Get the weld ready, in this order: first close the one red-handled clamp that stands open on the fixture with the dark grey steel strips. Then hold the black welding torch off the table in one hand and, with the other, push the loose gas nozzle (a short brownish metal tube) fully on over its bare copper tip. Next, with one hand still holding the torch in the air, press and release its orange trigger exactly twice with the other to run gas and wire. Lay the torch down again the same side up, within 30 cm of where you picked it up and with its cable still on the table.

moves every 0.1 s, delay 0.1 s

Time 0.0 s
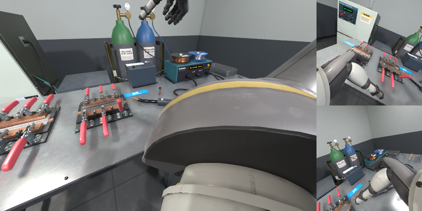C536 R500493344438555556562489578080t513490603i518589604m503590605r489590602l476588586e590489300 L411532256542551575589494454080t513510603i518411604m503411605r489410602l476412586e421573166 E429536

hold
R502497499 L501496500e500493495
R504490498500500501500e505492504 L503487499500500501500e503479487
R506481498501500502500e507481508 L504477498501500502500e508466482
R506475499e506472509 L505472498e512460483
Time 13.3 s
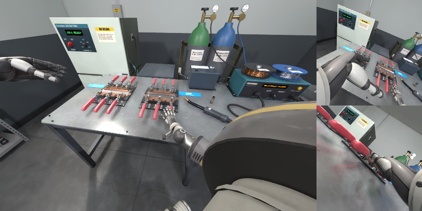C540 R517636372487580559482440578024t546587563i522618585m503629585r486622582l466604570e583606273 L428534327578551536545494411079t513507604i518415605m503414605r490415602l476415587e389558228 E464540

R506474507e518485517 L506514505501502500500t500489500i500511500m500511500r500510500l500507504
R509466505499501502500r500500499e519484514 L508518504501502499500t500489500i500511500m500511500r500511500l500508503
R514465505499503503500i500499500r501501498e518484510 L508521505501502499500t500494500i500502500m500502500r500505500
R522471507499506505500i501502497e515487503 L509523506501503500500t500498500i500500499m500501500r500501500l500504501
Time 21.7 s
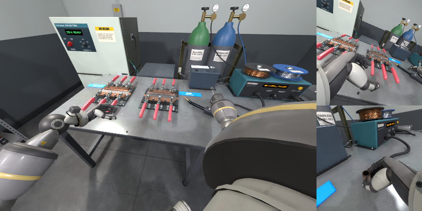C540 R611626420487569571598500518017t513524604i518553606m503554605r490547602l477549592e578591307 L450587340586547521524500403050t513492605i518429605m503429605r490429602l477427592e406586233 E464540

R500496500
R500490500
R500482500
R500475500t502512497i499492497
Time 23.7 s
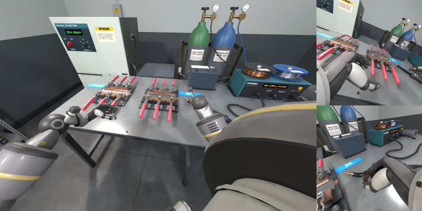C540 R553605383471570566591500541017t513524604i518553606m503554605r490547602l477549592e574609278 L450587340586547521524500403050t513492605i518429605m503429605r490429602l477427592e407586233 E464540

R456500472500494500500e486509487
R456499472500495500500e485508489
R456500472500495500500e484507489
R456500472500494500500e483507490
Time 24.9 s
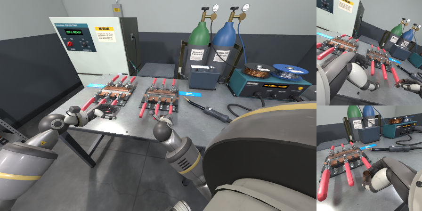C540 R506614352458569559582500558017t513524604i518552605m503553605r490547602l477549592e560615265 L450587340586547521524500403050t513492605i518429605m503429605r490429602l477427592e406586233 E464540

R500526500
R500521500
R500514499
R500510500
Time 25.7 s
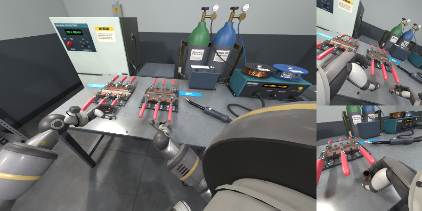C540 R506626352458569559582500558017t513524604i518552605m503553605r490547602l477549592e562615261 L450587340586547521524500403050t513492605i518429605m503429605r490429602l477427592e406586232 E464540

R500501500
hold
hold
hold
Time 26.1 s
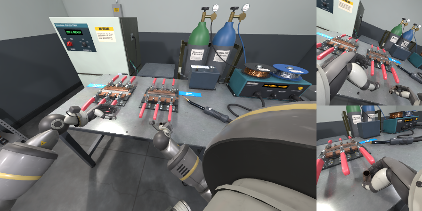C540 R506626352458569559582500558017t513524604i518552605m503553605r490547602l477549592e562615261 L450587340586547521524500403050t513492605i518429605m503429605r490429602l477427592e406586232 E464540

Rt500506499i500496499m500498499
Rt500499500i500499500m500499500
Ri500501500m500501500r500501500l500501500
Ri500501500
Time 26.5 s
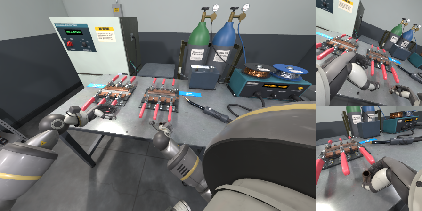C540 R506626352458569559582500558019t513521605i518553606m503554605r490548602l477549592e562615261 L450587340586547521524500403050t513492605i518429605m503429605r490429602l477427592e406586232 E464540

Rt500500499i500501500m500502500r500502500l500502500
Rt500499500i500501500m500502500r500502500l500502500
Rt500495500i500505500m500505500r500506500l500506500
Rt500493500i500509500m500508500r500509500l500509500
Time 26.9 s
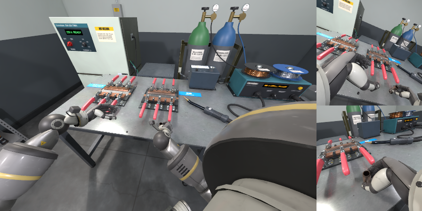C540 R506626352458569559582500558023t513520604i518555606m503557605r490550602l476552592e562615261 L450587340586547521524500403050t513492605i518429605m503429605r490429602l477427592e406586232 E464540

Rt500491500i500511500m500510500r500513500l499512501
Rt500494500l500512500
Rr500510500l501510500
hold
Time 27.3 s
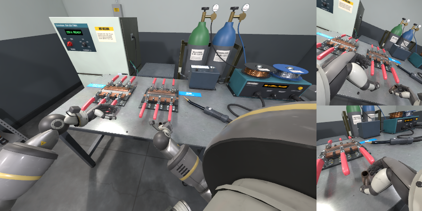C540 R506626352458569559582500558041t513512604i518566606m503566605r489564602l476566592e562615261 L450587340586547521524500403050t513492605i518429605m503429605r490429602l477427592e406586232 E464540

hold
hold
hold
hold
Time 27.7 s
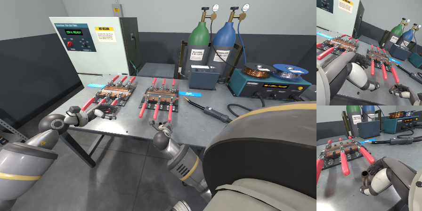C540 R506626352458569559582500558042t513512604i518566606m503567605r489567602l477569592e562615261 L450587340586547521524500403050t513492605i518429605m503429605r490429602l477427592e406586232 E464540

R501499499
R501497498
R502494497t500498500i500503500m500503500r500503500l500502500
R503490496t500494500i500507500m500506500r500506500l500506500
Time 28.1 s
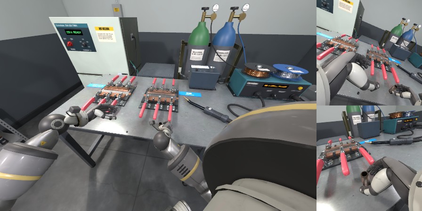C540 R506624351458569559582500558043t513511604i518567606m503567605r489568602l477570592e563615261 L450587340586547521524500403050t513492605i518429605m503429605r490429602l477427592e406586232 E464540

R504487495t500491500i500510500m500509500r500509500l500508499e505498502
R505484494t500489500i500511499m500511500r500510500l500509498
R505483493l500506498
R505483492
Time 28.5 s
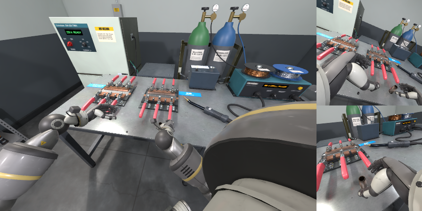C540 R508618349458569559582500558065t513501604i518579605m503579605r489579603l477579590e564615261 L450587340586547521524500403050t513492605i518429605m503429605r490429602l477427592e406586233 E464540

R504484493i500501500
R504487494
R503490496
R502493497
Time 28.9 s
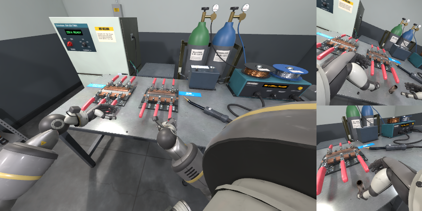C540 R510612346458569559582500558068t513499604i518580605m503580605r489580602l477581589e565615260 L450587340586547521524500403050t513492605i518429605m503429605r490429602l477427592e407586233 E464540

R501496499
R501498500
hold
R500500500
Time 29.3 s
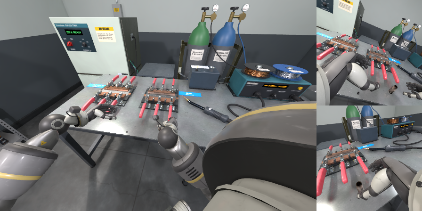C540 R511611346458569559582500558068t513499604i518580605m503580605r489580602l477581589e565615260 L450587340586547521524500403050t513492605i518429605m503429605r490429602l477427592e406586233 E464540

hold
R503500501
R509500502500499499500e512497502
R518500504501498499500e522493501
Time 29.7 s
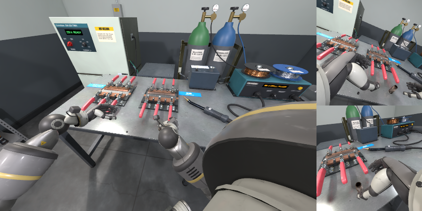C540 R513611346458570558581500558068t513499604i518580605m503580605r489580602l477581589e567614260 L450587340586547521524500403050t513492605i518429605m503429605r490429602l477427592e407586233 E464540

R529500507502497499500e531489497
R538500508502496498500e539484493 L502501500
R546500510502496497500e545477490 L505503501500500499500
R550500512503496497500e547472488 L510507502t500499500i500501500r500502500l500502500
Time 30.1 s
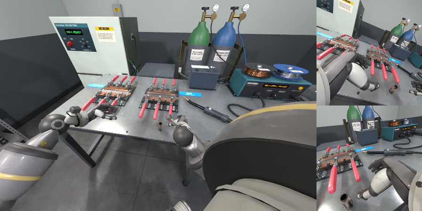C540 R529611350457569558578495563068t513499604i518580605m503580605r489580602l477581589e584607257 L451588340586547521524500403050t513492605i518429605m503429605r490429602l477427592e407586233 E464540

R552500512503496497500e545470486 L515511503t500493500i500504500m500502500
R551500511503495497500e540468485 L521517505501500499500t500499500i500502500r500501500l500501500
R550500512503495497500e535468485 L525519506t500495500i500503500r500501500
R552500512503496498500e530468487 L528521506500500499500t500502500i500499500
